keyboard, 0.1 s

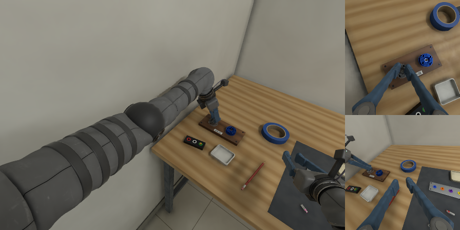R 396 498 333, 17 47 87, 98 0 -19, 22. L 209 587 613, 40 90 14, 32 0 -95, 12. Camera 639, 1 68 73, 100 -1 0

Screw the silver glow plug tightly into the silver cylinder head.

L> w1 k1 q9 j2
